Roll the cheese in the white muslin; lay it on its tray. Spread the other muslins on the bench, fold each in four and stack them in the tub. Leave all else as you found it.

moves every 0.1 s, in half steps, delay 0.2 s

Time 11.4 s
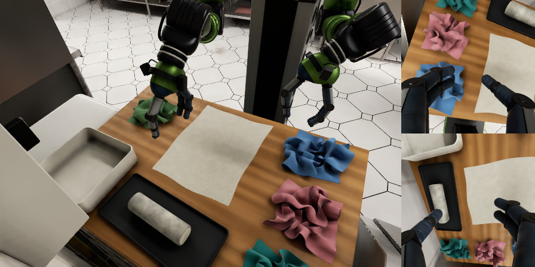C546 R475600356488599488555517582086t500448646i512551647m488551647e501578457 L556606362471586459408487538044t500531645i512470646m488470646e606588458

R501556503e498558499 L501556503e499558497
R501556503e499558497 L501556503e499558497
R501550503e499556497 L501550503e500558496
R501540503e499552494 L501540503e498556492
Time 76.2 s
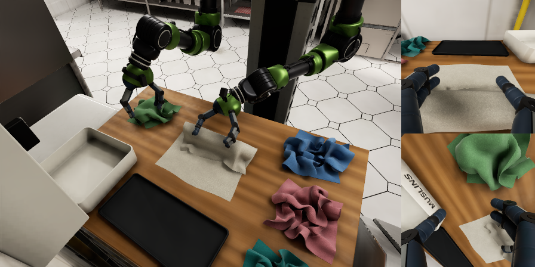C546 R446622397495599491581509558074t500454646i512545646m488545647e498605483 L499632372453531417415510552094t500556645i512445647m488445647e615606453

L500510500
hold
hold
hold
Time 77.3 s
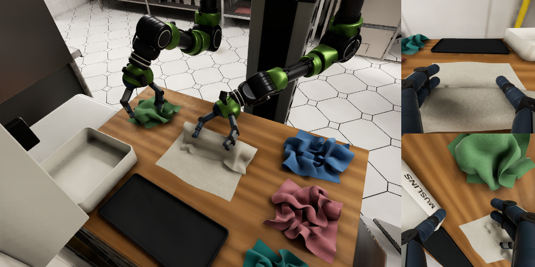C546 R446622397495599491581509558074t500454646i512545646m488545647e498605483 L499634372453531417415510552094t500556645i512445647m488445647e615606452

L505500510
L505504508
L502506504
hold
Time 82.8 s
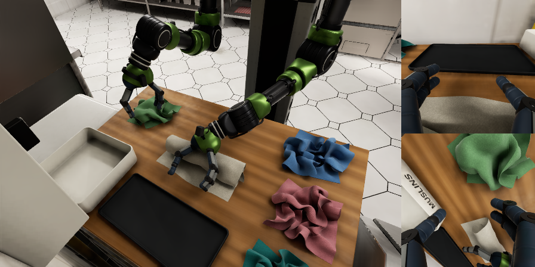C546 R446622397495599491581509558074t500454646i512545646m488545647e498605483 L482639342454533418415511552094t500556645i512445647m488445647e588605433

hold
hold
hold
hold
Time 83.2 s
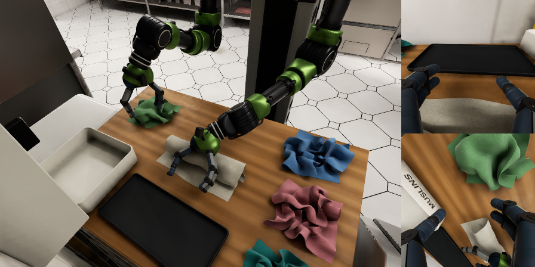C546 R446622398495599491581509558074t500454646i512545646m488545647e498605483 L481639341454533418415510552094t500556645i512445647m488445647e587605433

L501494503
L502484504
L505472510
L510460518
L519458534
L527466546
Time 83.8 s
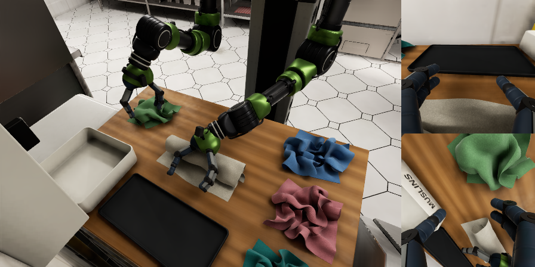C546 R446622397495599491581509558074t500454646i512545646m488545647e498605483 L481638341453532418415510552094t500556645i512445647m488445647e588605433

L532474554
L533482557
L534488555
L530492553
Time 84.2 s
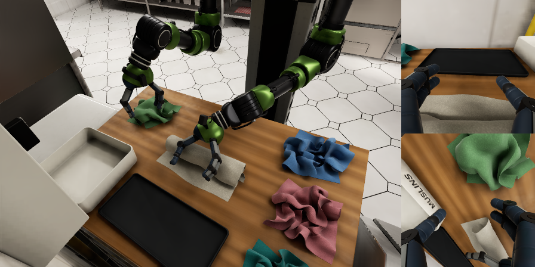C546 R446622397495599491581509558074t500454646i512545646m488545647e498605483 L485633347453531417415510552094t500556645i512445647m488445647e593606438

L526496545
L521498535
L515500521
hold
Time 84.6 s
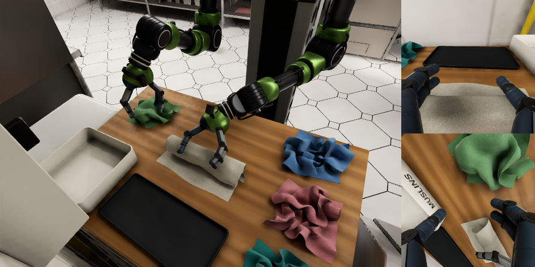C546 R446622397495599491581509558074t500454646i512545646m488545647e498605483 L489631355453531417415510552094t500556645i512445647m488445647e600607444

L504500505
hold
hold
L502500504
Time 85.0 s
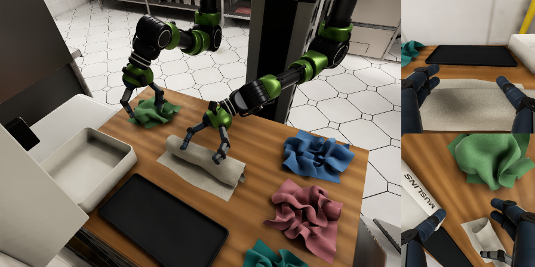C546 R446622397495599491581509558074t500454646i512545646m488545647e498605483 L491631358453531417415510552094t500556645i512445647m488445647e602607445

L502502504
L504506505
L504508505
L504510505
L503510507
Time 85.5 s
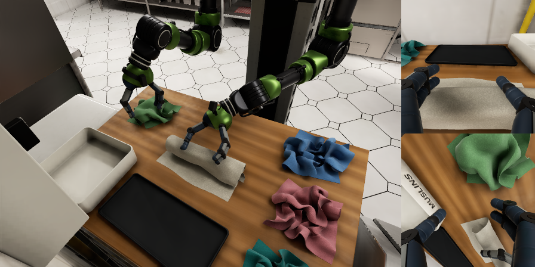C546 R446622397495599491581509558074t500454646i512545646m488545647e498605483 L491632358453531417415510552094t500556645i512445647m488445647e602607445

L503508507
L504506505
hold
hold
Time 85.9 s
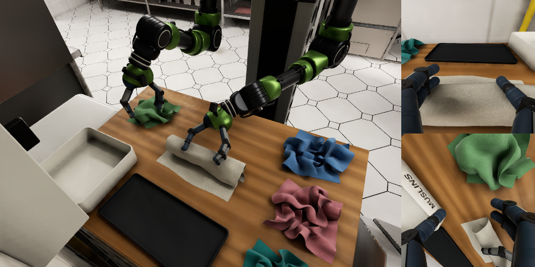C546 R446622397495599491581509558074t500454646i512545646m488545647e498605483 L491633359453531417415510552094t500556645i512445647m488445647e603607446

hold
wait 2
L499504497t500501501
L495504492
L491504485
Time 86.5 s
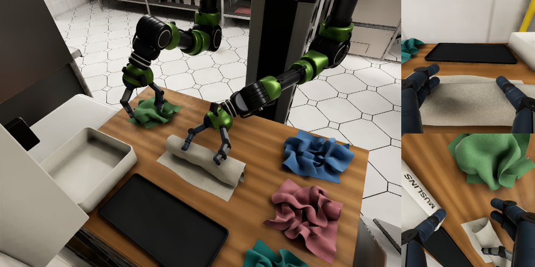C546 R446622397495599491581509558074t500454646i512545646m488545647e498605483 L491634359453531417415510552094t500556645i512445647m488445647e603607446

L486506477
L483506470
L481508466t500499500i500502500m500502500
L481510464t500495500i500505500m500505500
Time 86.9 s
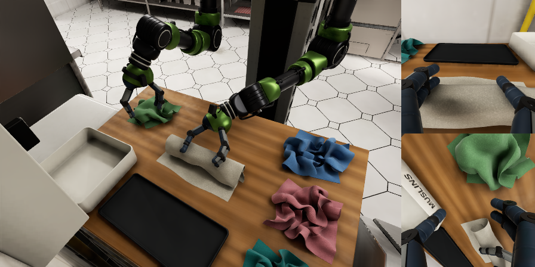C546 R446622397495599491581509558074t500454646i512545646m488545647e498605483 L490634357453531417415510552095t500557646i512445647m488445647e601607445

L479510463t500494500i500506500m500506500
L480512461
L481512464t500496500i500503500m500505500
L481512464
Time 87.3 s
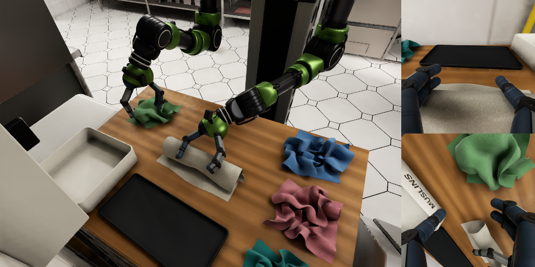C546 R446622398495599491581509558074t500454646i512545646m488545647e498605483 L487634352453531417415509552089t500554646i512449647m488447646e596607441

L481510464
L482510465i500502500m500502500
L482508465i500501500
L481506464
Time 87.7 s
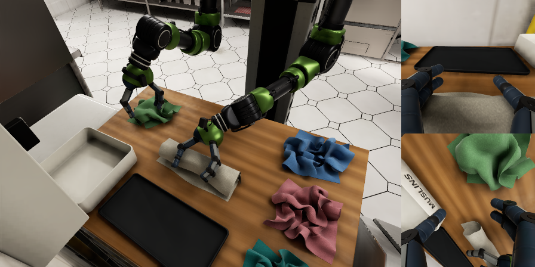C546 R446622397495599491581509558074t500454646i512545646m488545647e498605483 L483636346453531417415510552083t500551646i512452647m488451646e591606436

L482506462
L480506461
L480506461
L480508461
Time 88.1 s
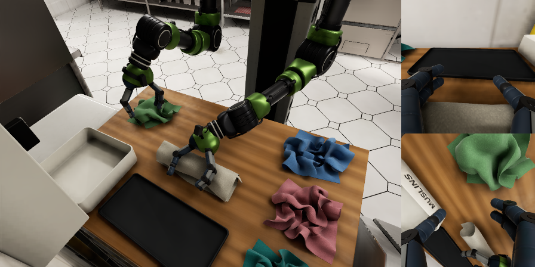C546 R446622398495599491581510558074t500454646i512545646m488545647e498605483 L480637340453531417415510552082t500551646i512453647m488452646e587605432

L481508464
L481508464
L482508465
L484508466
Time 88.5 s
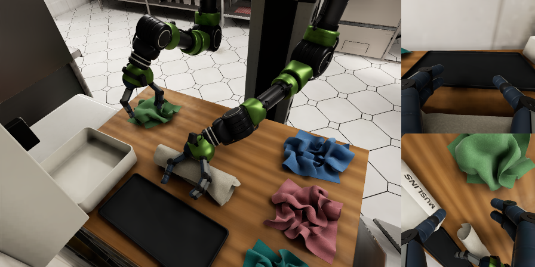C546 R446622398495599491581509558074t500454646i512545646m488545647e498605483 L477637334453531417415511552081t500551646i512453647m488452646e582603427

L484506469
L488504474
L491502480
hold
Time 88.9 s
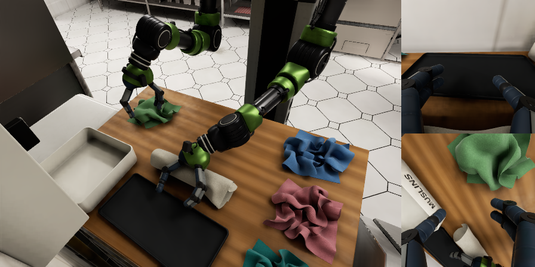C546 R446622397495599491581509558074t500454646i512545646m488545647e498605483 L473639328454532417415511552081t500551646i512453647m488452646e577600422

hold
L501502498t500503499i500495500m500495500
Lt500506499i500492500m500492500
Lt500505500
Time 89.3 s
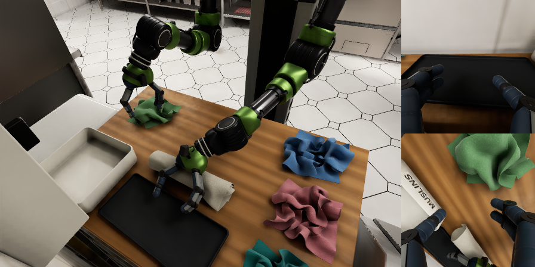C546 R446622398495599491581510558074t500454646i512545646m488545647e498605483 L472639325454532417415510552081t500551646i512453647m488452646e575599419

hold
hold
hold
L503488499
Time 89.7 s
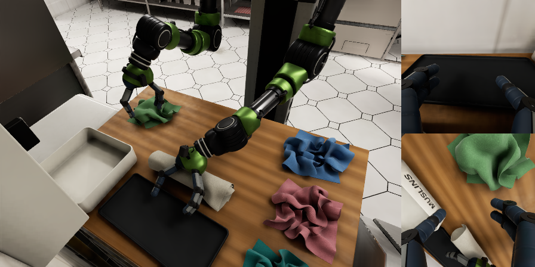C546 R446622398495599491581509558074t500454646i512545646m488545647e498605483 L472639325454533418415510552094t500556646i512445647m488445646e574599419

L503474499m500501500
R503498499 L511452498500500500500
R504498498t500498500i500502500m500502500 L524434499507500500500
R506498494 L548430500518498495500t500496500i500503500m500504500
R508498491t500497500i500502500m500502500 L572436499527498491500t500497500
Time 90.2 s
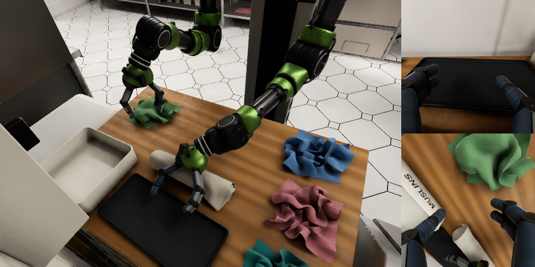C546 R446622397495599491581509558074t500454646i512545646m488545647e498605483 L472635324454533418415510552094t500556646i512445647m488445646e575599420

R510498485i500502500 L589446498534496488500t500496500i500504500m500504500
R512498481t500498500i500502500m500502500 L598456499539494487500t500489500i500509500m500509500
R516498475 L602460501539492487500t500498500i500501500m500502500
R519498470499498502500t500498500i500502500m500502500 L602462504539492487500t500493500i500506500m500507500
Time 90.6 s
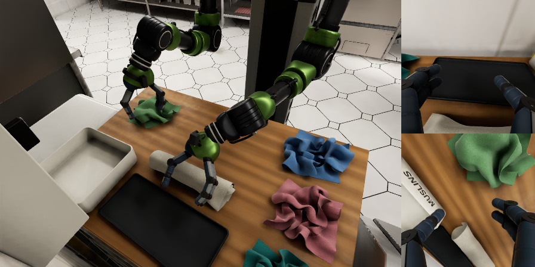C546 R447622396495599491581509558079t500451646i512547646m488547647e498605482 L483626325456546423415506552086t500552646i512449647m488449646e580601422

R525498461498494503500m500502500 L602464508538490489500t500501500i500501500m500499500
R532496454496490502500t500498500i500502500m500502500 L602468511537490490500i500501500m500501500
R538494444495486504500m500502500 L601470513536490492500t500501500i500501500m500499500
R545492437494482506500t500498500i500502500m500502500 L602472515536488492500i500501500m500501500
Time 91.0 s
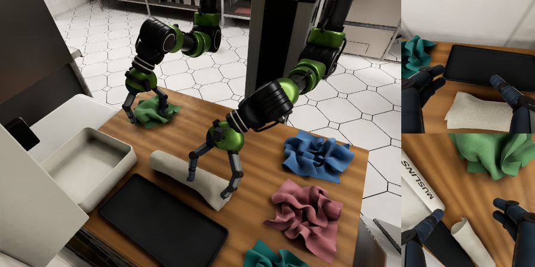C546 R450622390494599490580510559082t500450646i512549646m488549647e498604479 L498621326462563433413501550076t500547646i512453647m488454646e585602423

R553494429493478507500 L600474522536486492500t500496500i500503500m500504500
R556492424492476509500t500498500i500502500m500502500 L599476528536486492500t500497500i500503500m500503500
R562494421492476509500 L591482537537484490500t500496500i500504500m500504500
R564496422491476511500i500502500m500502500 L585486545539484492500t500490499i500509500m500508500
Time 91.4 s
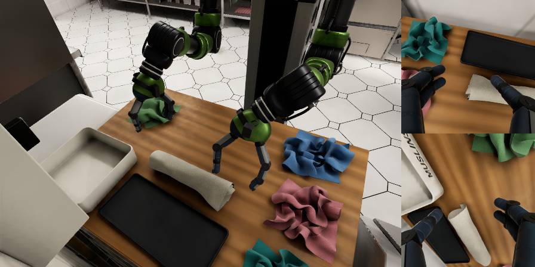C546 R457621380492599487574514566086t500448646i512551646m488551647e498603475 L514617328469577444410495543073t500546646i512455647m488456646e589603423

R569500423491478511500 L577492554540482490500t500498500i500502500m500502500
R570504424489478510500t500499500i500502500 L570494561538480489500t500493499i500506500m500506500
R572510425489480510500m500501500 L564498567535480489500t500502500i500499500m500499500
R573512428488480511500t500498500m500501500 L560500569535478489500t500501500i500501500m500500501
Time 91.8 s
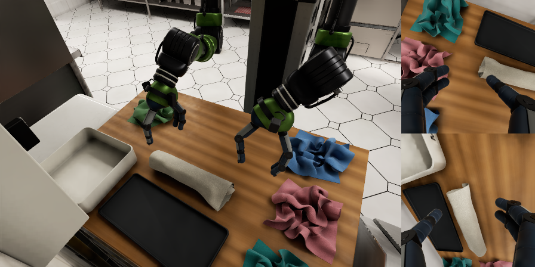C546 R467620368489598482564521574089t500447646i512552647m488552647e500602470 L528615336476588458406491534062t500540645i512461647m488461646e592604423

R571516434488482511500 L556502569533480490500t500502500m500499500
R567518441490484512500 L548502566530480491500t500499500
R556516450492486509500 L539504558523484491500t500499500m500501500
R544512462493490507500 L529504544516488494500
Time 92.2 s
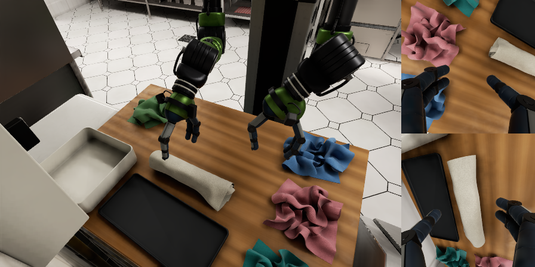C546 R478623356485596475554529579091t500445646i512553647m488553647e503601467 L537615347485595473403491521061t500540645i512462647m488461647e594605427

R526506478 L517502530510492495500
hold
hold
hold
